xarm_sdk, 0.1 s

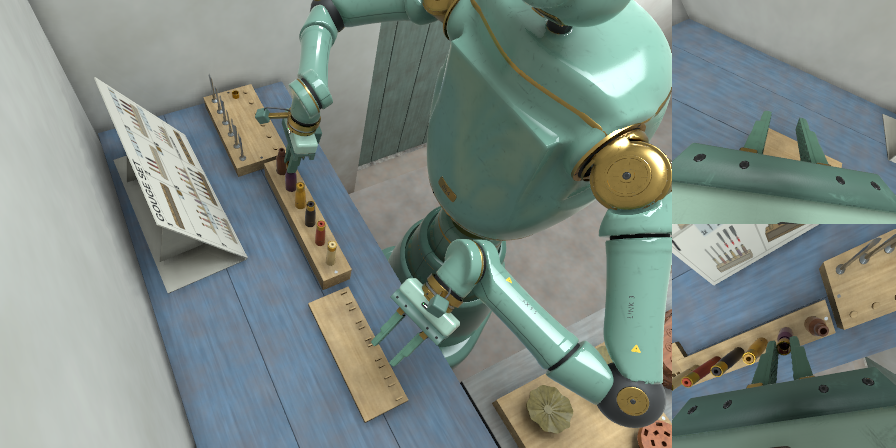R 406 -242 902, 21 -3 -98, -18 -98 -1, 18. L 438 246 965, 78 19 -60, 25 -97 1, 36. Base. Camera 688 425 1814, -28 -45 -85, -89 45 6
right.set_servo_cartesian([405.7, -241.7, 902.4, -179.7, -12.1, -10.5])
right.set_gripper_position(140)
left.set_servo_cartesian([438.3, 246.4, 964.5, 179.2, -53.2, 14.8])
left.set_gripper_position(277)
base.move(0.0, 0.0, 0.0)

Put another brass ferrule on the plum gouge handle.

right.set_servo_cartesian([405.8, -241.7, 895.2, -179.7, -12.1, -10.5])
right.set_gripper_position(0)
left.set_servo_cartesian([438.2, 246.3, 964.5, 179.2, -53.2, 14.8])
base.move(0.1, 0.1, 0.0)
